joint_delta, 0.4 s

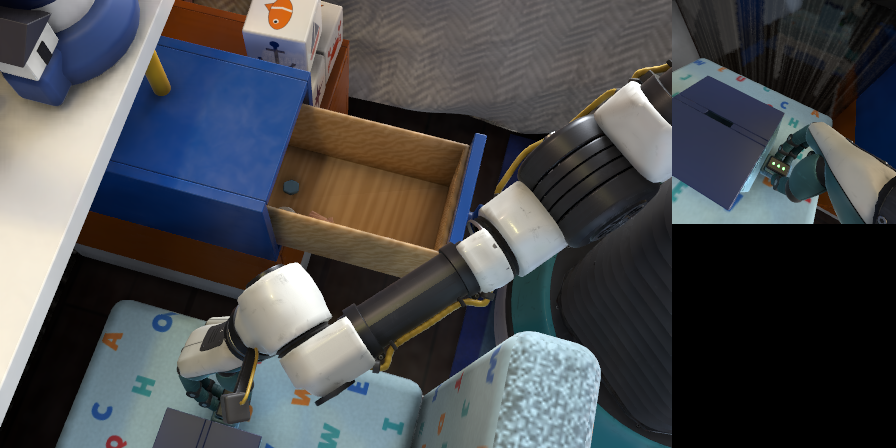R joints 53 -3 42 -9 -50 55, 710 -199 523, 8 39 -92, 74 -64 -20, 17, tips 15 29 125, 24 61 126, 6 61 126, -10 40 66, -21 39 60. Torso joints 150. Camera 634 -54 1370, -16 -31 -94, -87 49 -1

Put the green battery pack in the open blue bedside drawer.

R497500511501491498483t501514496i499494498m500493497r500500497l501500497
